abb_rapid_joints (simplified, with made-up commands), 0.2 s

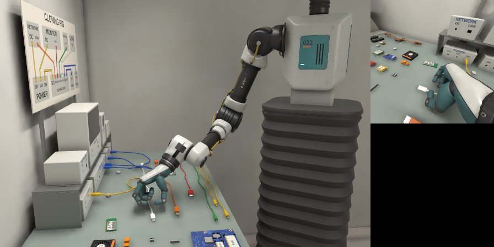R joints -9 23 89 -2 -33 75, 449 -403 24, 44 28 -86, 63 -77 7, 12, tips 17 28 106, 18 66 107, 7 43 75, -10 40 66, -21 39 59. Torso joints 446. Base. Camera 1148 85 470, -87 -45 -21, -46 89 0
MoveAbsJ [-9.2,23.3,88.6,-2.2,-33.3,74.9], v10, fine, tool0;
g_MoveTo 11.8;
Set_thumb [17.4,28.0,106.1];
Set_index [17.7,66.2,107.2];
Set_middle [6.6,43.4,74.7];
Set_ring [-10.1,40.1,66.2];
Set_little [-21.0,39.3,59.4];
Set_torso [445.5];
Set_base [0.0,0.0,0.0];

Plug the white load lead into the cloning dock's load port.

MoveAbsJ [-8.6,23.0,87.7,-1.0,-32.5,73.1], v30, fine, tool0;
g_MoveTo 12.0;
Set_thumb [17.4,27.3,106.2];
Set_index [17.7,66.3,107.3];
Set_middle [6.6,43.4,74.8];
Set_ring [-10.3,40.9,65.8];
Set_little [-20.7,39.3,59.3];
Set_base [-0.1,-0.1,0.0];
